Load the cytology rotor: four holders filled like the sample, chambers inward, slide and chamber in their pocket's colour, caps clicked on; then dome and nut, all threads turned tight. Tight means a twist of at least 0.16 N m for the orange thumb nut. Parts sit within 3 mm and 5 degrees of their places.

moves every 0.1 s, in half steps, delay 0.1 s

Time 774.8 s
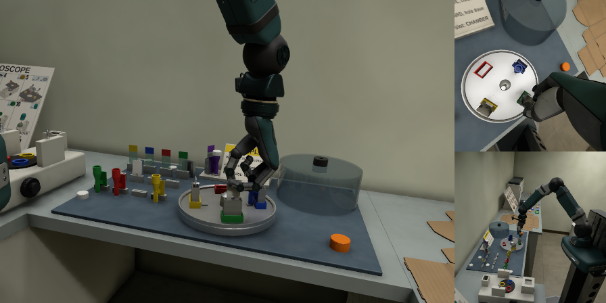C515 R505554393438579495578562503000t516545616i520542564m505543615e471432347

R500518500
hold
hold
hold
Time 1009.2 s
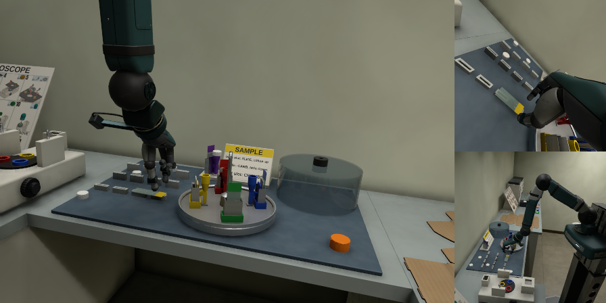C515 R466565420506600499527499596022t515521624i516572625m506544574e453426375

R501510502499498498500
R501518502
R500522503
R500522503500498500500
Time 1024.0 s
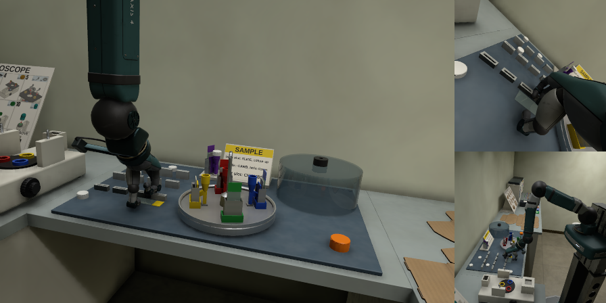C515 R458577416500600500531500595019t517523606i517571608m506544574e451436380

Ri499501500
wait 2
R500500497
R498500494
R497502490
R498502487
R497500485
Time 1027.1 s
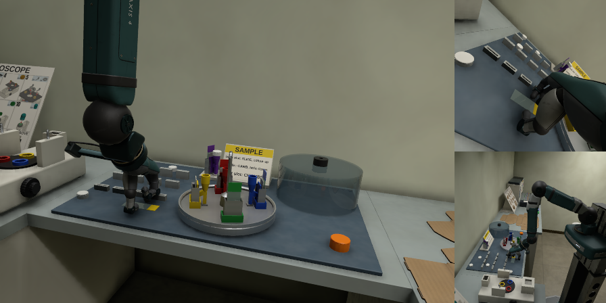C515 R459576410501600502532498595018t517523607i517567607m506544574e453436379

hold
Ri498508502
R506504505i498509502
hold
hold
R505504506i497509502
Ri497510502
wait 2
Ri497510501
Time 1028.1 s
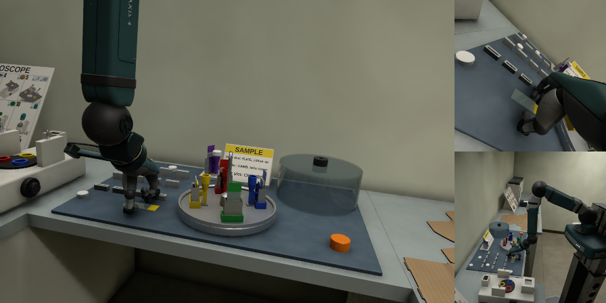C515 R459577409501600502532497595019t517523607i517570608m506544574e453436380

hold
Rt500505500i499500501
Ri500497501
Ri500496500
R505506504t501503500i501496500
Ri501496500
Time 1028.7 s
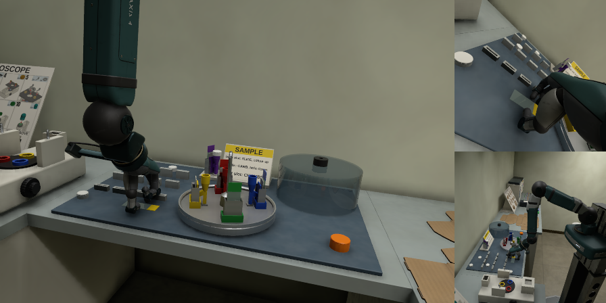C515 R460576410502600503532497595013t517527607i517566607m506544574e453436380

R503504500i500496501
Rt500502500i500496501
Rt499501500i500496501
Rt500499499i501495500
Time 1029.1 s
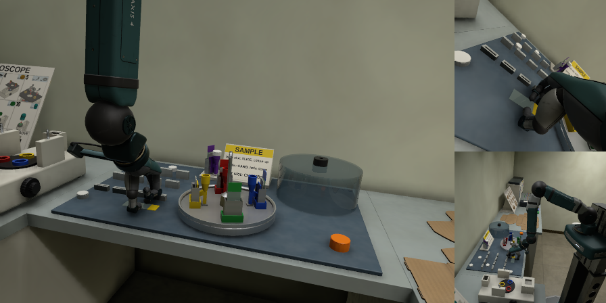C515 R460577410501600502533497594009t518528607i518562607m506544574e453436379

R500504500i501495500
Ri501495500
R499504498i500496501
Ri500496501
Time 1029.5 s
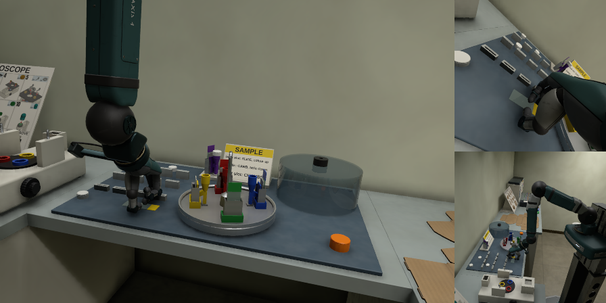C515 R460577410501600502533498594007t518527606i519555607m506544574e453436379

Rt500502500i499500500
Rt500505499i500499499m500500497
Ri500499499
Rm500500497
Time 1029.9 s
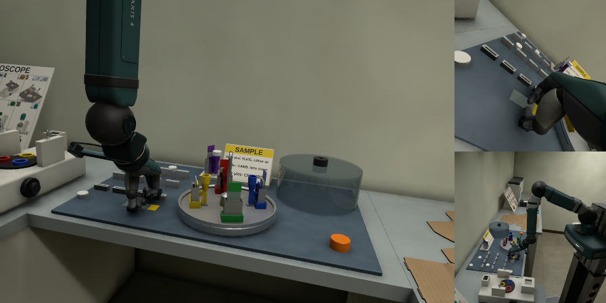C515 R460577410501600502533498594004t518529606i519552606m506544574e453437380

R500504500t500502500i500498500m500500497
R500504500t500502500m500500497
Rm500500497
Rt500502501i500499501m500500497
R500504500i500499501m500500497
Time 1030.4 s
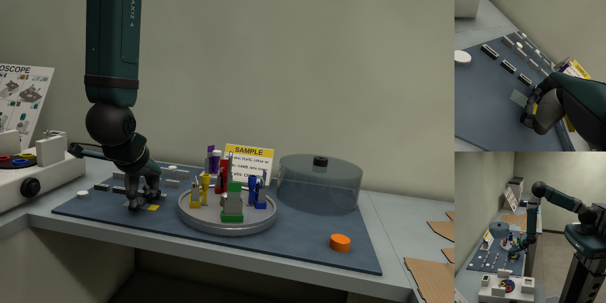C515 R460577410501600502533498594000t518534604i520549605m506544568e453437380

Ri500499501m500500497
Rt500502500
Rt500503500m500501498
hold
hold
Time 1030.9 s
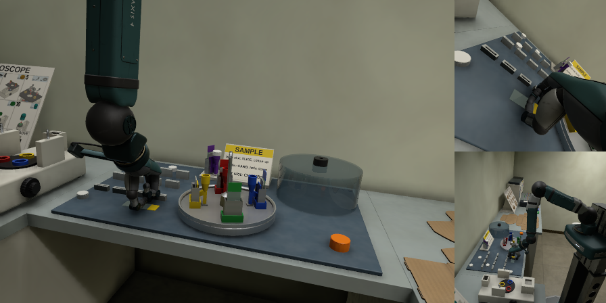C515 R460577410501600502533498594000t518536605i520548606m506545564e453437380

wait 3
R502502499
R502500499
R500494500
R499490498t500502499
R500492500
hold
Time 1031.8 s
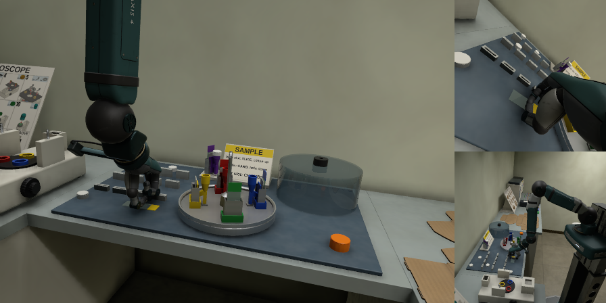C515 R460576410501600502533498594000t518537606i520549607m506545564e453435379

hold
hold
hold
R500496500
R500494500t500501500i500501500m500499501
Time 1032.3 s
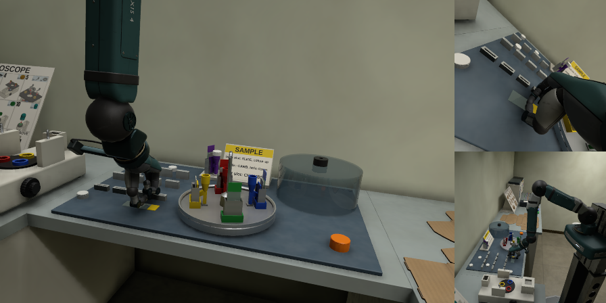C515 R460576410501600502533498594000t518537605i520549607m506545564e453435379

Ri500501500m500499502
Ri500499500m500499503
Rt500502499i500498499
Rm500501500
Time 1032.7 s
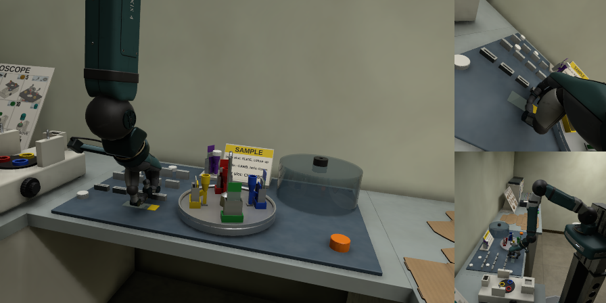C515 R460575410501600502533498594000t517537606i520550607m506544566e453434379

R498498501m500501499
R494494502t500498501i499504500m500500501
R490488500500498500500t500492501i498514501m500499505
R487486499t499487502i497519501m500500505
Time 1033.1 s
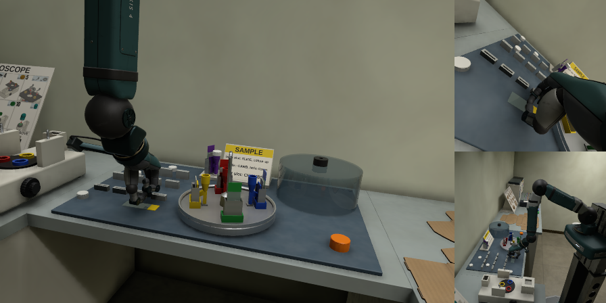C515 R459574410501600502533498594000t517537606i519551607m507544567e453434379

R488486501500498500500t500488501i498518501m500501504
R491490501500498500500t500492500m500500502
Rm500499503
Ri500501500
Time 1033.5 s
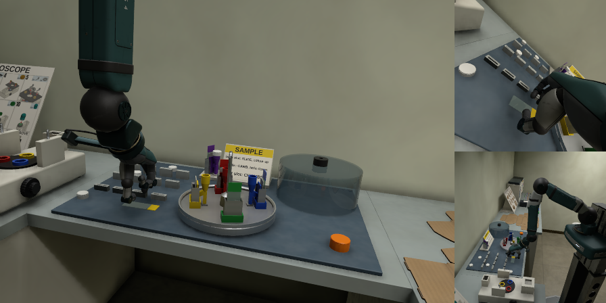C515 R457571410501600502531498595019t517524607i517571608m507544572e451431378

hold
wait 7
R500506500
R499512498
R499516496
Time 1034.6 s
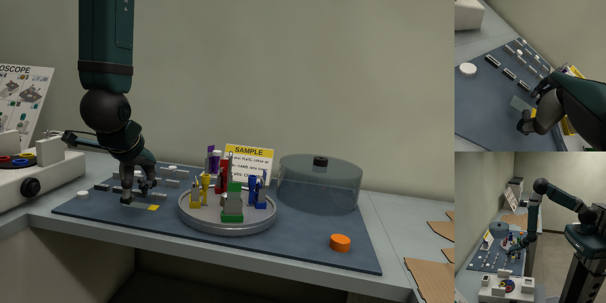C515 R457572410501600502531498595019t517523606i517571608m507543574e451432378

R499514496
R499514498
R499514498501502502500
R499512496
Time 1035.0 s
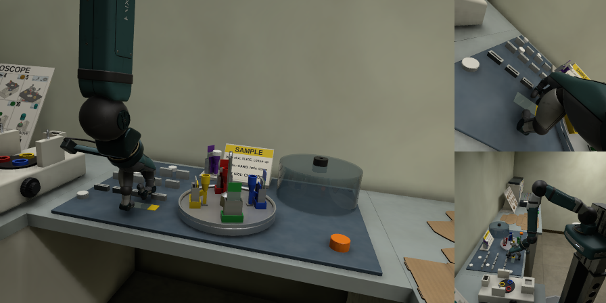C515 R457576410500600502531498595019t517523606i517571608m507543574e451435379

R499506491
R499502488498500501500
R502500489498502501500
R507500493
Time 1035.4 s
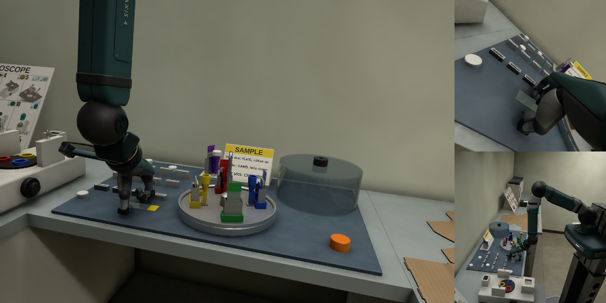C515 R457577408500600502532499595019t517523606i517571608m507543574e452436380

R512500496499502498500
R511500495
R507500493
R503500493
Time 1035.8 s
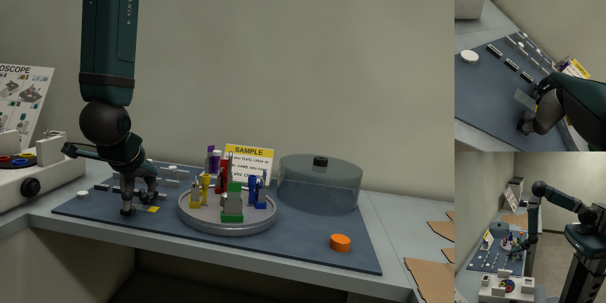C515 R459577407500600501533499594019t517523606i517571608m507543574e453436379

R502498496
hold
hold
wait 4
R502500503
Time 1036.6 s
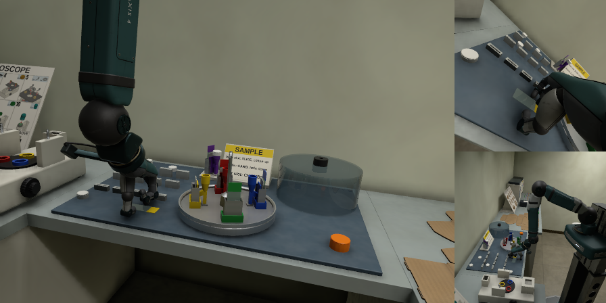C515 R459576406501600501534499594019t517523606i517571608m507543574e454436379

R505500506502502499500
R505500506
R504502505
R501502502500500500500
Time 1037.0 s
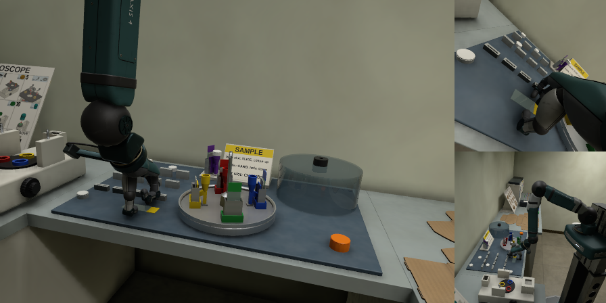C515 R460576407501600502534498594019t517523606i517571608m507543574e454436379

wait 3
R500502500
R500504500
R500506500
Rt499500500
hold
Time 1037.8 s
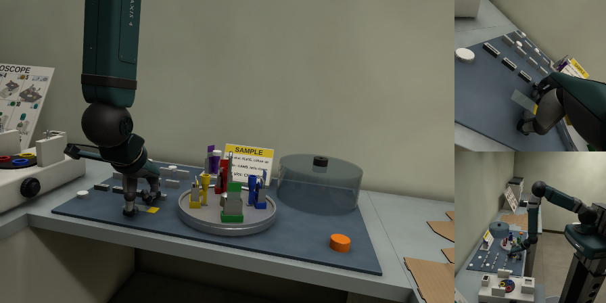C515 R460577407501600502534498594019t517523606i517571607m507543574e454437379

R500504500
hold
Ri499500500
hold
hold
Rt500505500i500495500
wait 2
Ri500495500
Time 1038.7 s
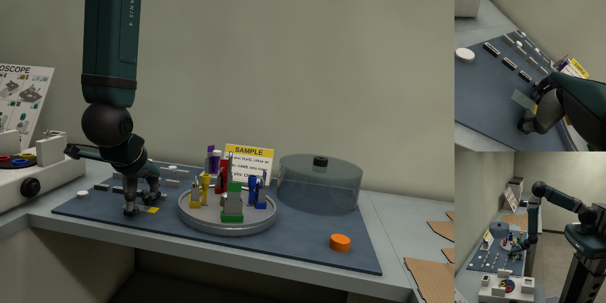C515 R460577407501600502534498594015t517525606i517567607m507543574e454437379

hold
Rt500498501i501496501
R500506500i501496500
Ri501495500
R499504498i500495500
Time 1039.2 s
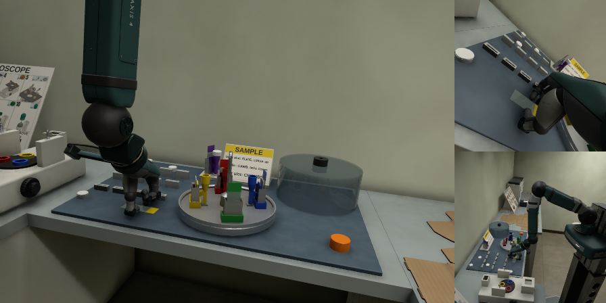C515 R460577407501600502534498594012t517526606i518562607m507543574e454437379

Rt500501500i500499500
Rt500503499i500498499m500500498
R500506497t500504499m500500497
Rt501504499i501496498m500500497
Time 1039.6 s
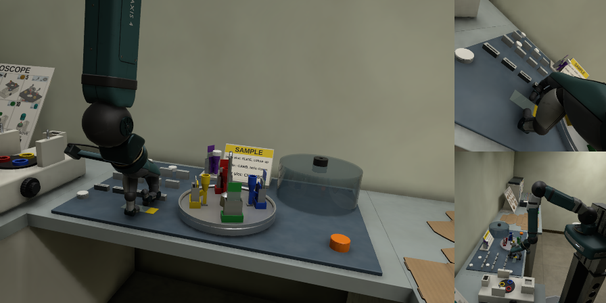C515 R460577407501600502534498594012t517526606i518562608m507543573e454437379

Rm500500497
R500504500m500500497
hold
Rt500502499m500500497
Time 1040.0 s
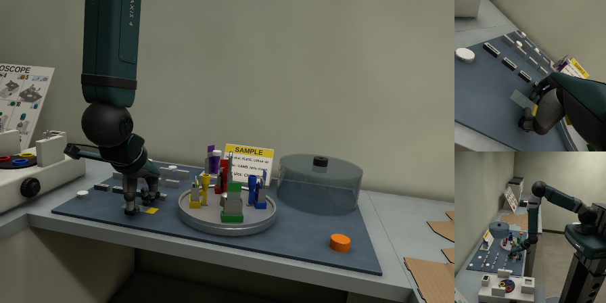C515 R460577407501600502534498594011t517528606i518563608m507543569e454437379

hold
Ri500495498m500500497
hold
hold
Rm500501499
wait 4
R503502500
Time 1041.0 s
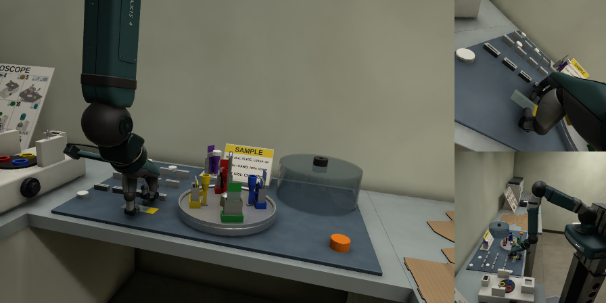C515 R460577407501600502534498594011t517528607i518563608m507544565e454436379

hold
R500500500
R500498500
hold
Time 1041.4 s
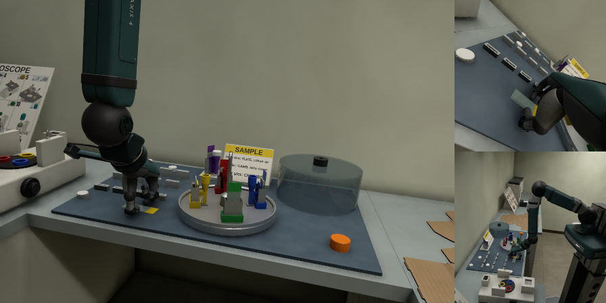C515 R460577407501600502534498594011t517528607i518563608m507544565e454436379

R502496499
R500492500
R500490500
R500488500
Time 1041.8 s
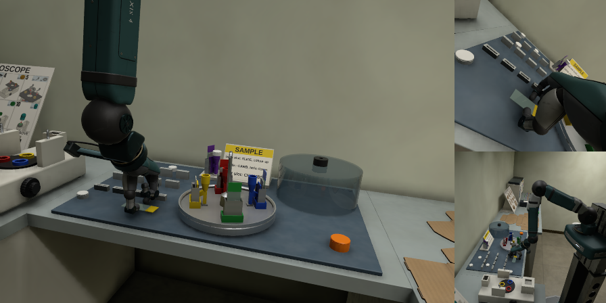C515 R460576407501600502534498594011t518528607i518563608m507544565e454435379

R500484500
R500480500
R500480500
R500478500
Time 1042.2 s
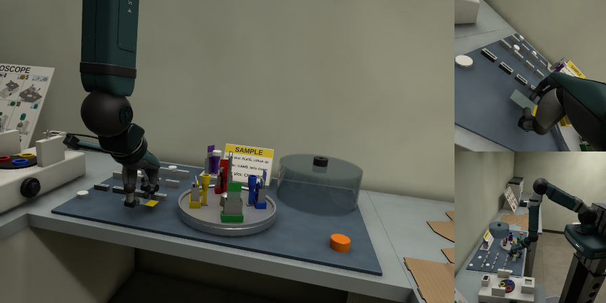C515 R460572407501600502534498594011t518528607i518563608m507544565e453432378

R500480500
R500486500
hold
hold
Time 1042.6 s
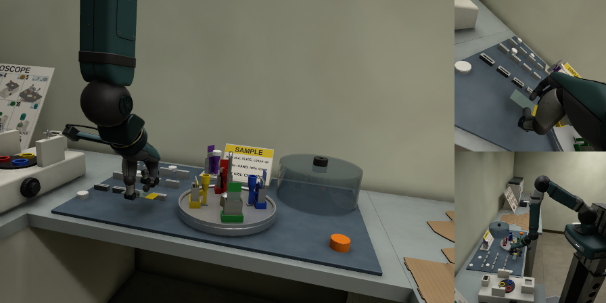C515 R460568407501600502534498594011t518528607i518563608m507544565e453428376

hold
R507494510
R514488522500502500500t498502498
R520482535501504502500
R527476545501504502500
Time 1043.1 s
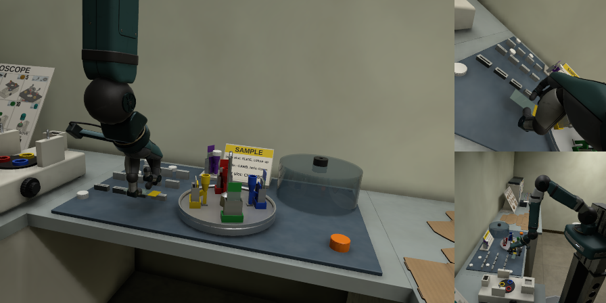C515 R461567409501600502535498594011t517528607i518563608m507544565e453427375

R532472551501504502500
R535468556501506502500
R538468556501508502500
R540468555501508502500
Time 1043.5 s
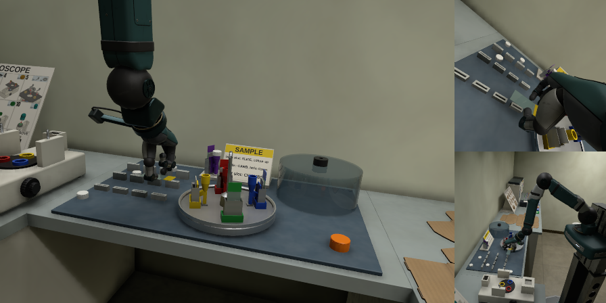C515 R467562420500600502538498592011t516528607i518563608m507544565e454423373

R545466552501508502500
R548466547501510502500
R552466541501510502500
R557466538501510502500
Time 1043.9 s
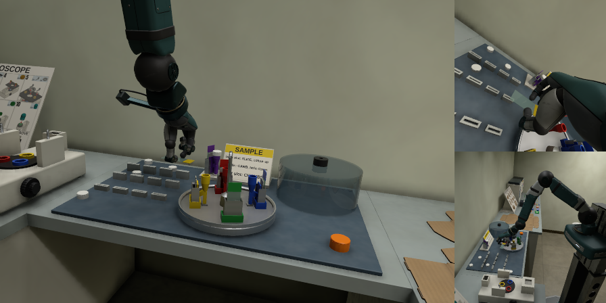C515 R477555431498600503544498590011t516528607i518563608m507544565e455421371

R561470530501510502500
R567476521500510500500
R572484507502512499500
R575490498502512499500
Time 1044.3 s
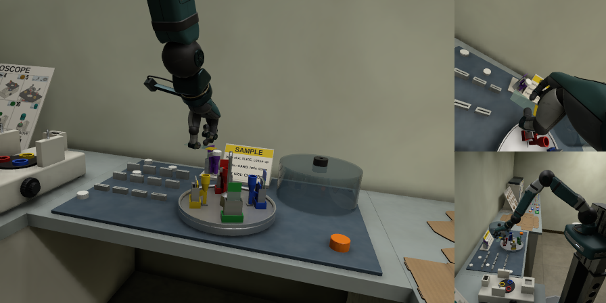C515 R489549438497600504550498586011t516528607i518563608m507544565e459421369

R576496492499512498500
R577500487499512498500
R575500485499512498500
R574500483499512498500
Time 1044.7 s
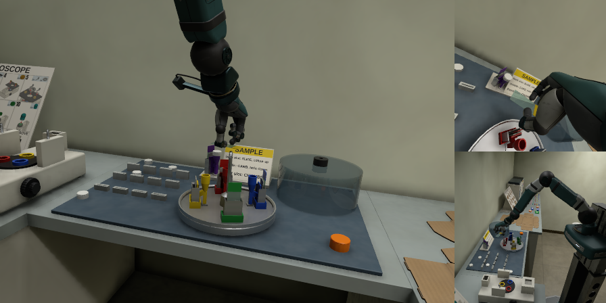C515 R505547437498600504558498582011t516528607i518563608m507544565e466423366

R576500482500512497500
R574500479500512497500
R573500475499512498500
R572500473499512498500
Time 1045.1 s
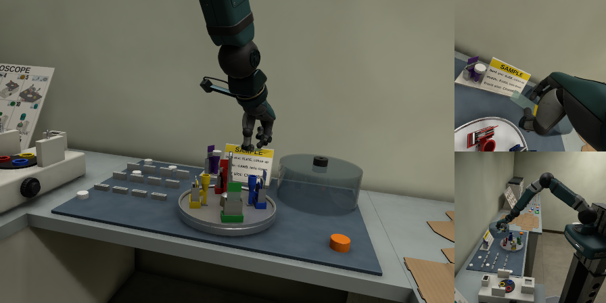C515 R521547433499600504565498576011t516528607i518563608m507544565e473426364

R572500470499512498500
R570500467499510498500
R569500465499510498500
R569502465499510498500
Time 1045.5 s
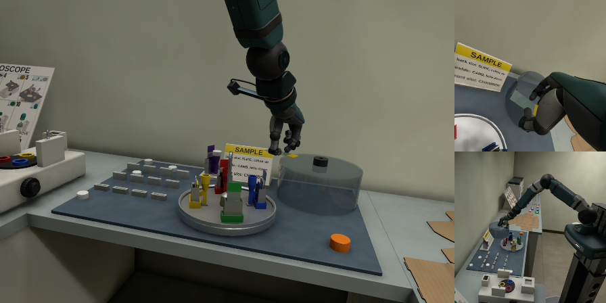C515 R536547427499600503571498571011t516528607i518563608m507544565e479429360

R569502465499510498500
R568502464498508497500
R568502464498508497500
R564506466499508498500
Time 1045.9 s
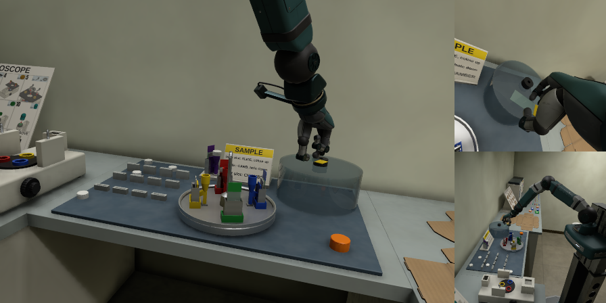C515 R550548420501600502575498566011t516528607i518563608m507544565e485432356

R547520476499506498500
R525532487500504500500
R508524494
hold
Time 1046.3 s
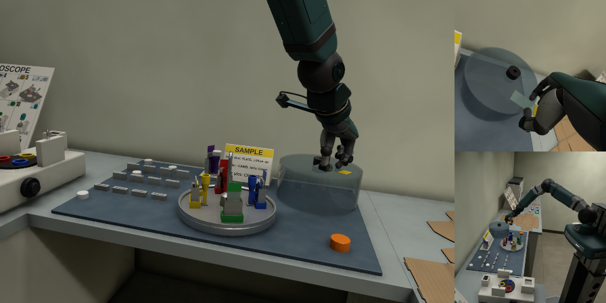C515 R560552415501600501578498562011t516528607i518563608m507544565e490438354

R500500497
hold
hold
hold
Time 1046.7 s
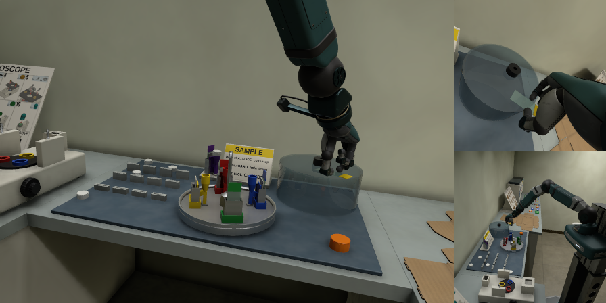C515 R560553414501600501579498562011t516528607i518563608m507544565e490439354

hold
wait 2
R505500504
R511500505
R514502505
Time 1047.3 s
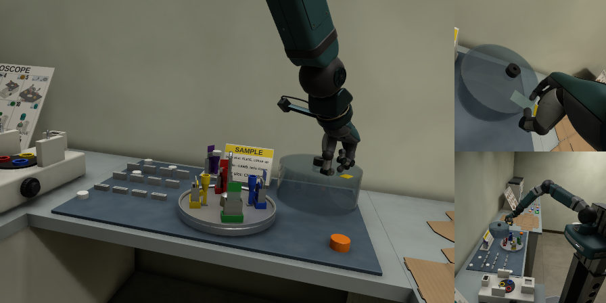C515 R561553415501600501578498562011t516528607i518563608m507544565e490439354

R514502505
R511504505
R507508503
R504508502
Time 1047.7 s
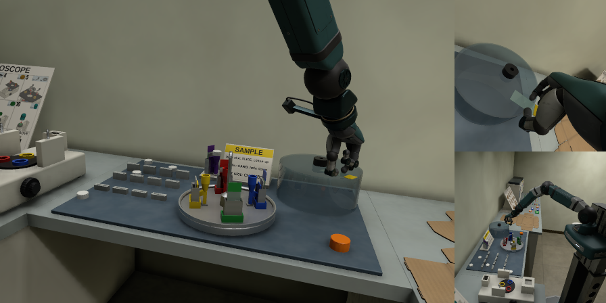C515 R563554416502600501579498562011t516528607i518563608m507544565e491442354

hold
hold
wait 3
R500498500500500500500
hold
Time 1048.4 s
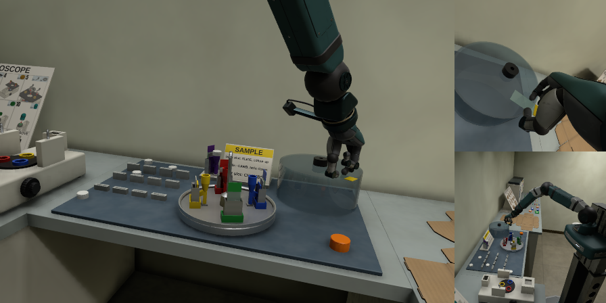C515 R564555416502600501579498562011t516528607i518563608m507544565e491443354

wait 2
R500502500
R500504500
R500504500
R500504500
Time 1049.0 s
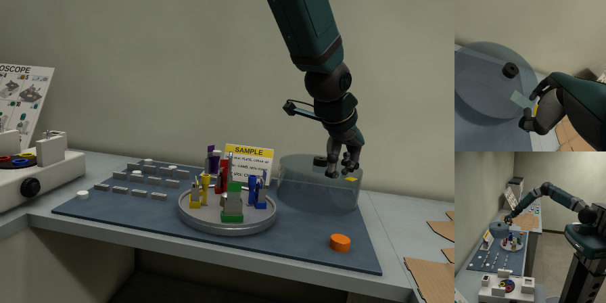C515 R564555416502600501579498562011t516528607i518563608m507544565e491443354

hold
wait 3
Rt500501499i501496499
Ri500499500
Rt500499500i500501500
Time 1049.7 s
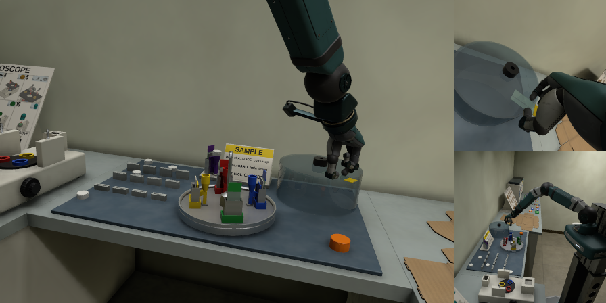C515 R564555416502600501579498562011t516528607i518563608m507544565e491443355

Rt499496501i499503500
Rt499494500i499506500
Rt500494501i499510500m500499504
Rt501495500i499510500m500500506
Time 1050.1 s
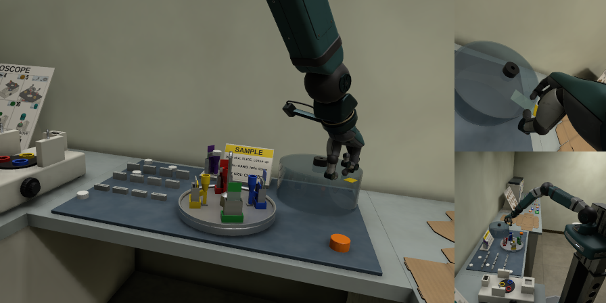C515 R564555416502600501579498562017t516524607i517567608m507544565e491443355

Rt501499500i499508500m500500506
Rm500500506
hold
Rt500503499i500496499m500500502
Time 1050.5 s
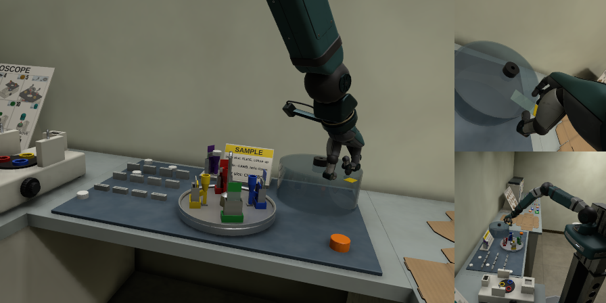C515 R563555416502600501579498562023t517521607i516575607m507543572e491443355

Rt500504499i501495499m500500497
Ri501495499
Rm500500497
Rt500497500i500501501m500500503
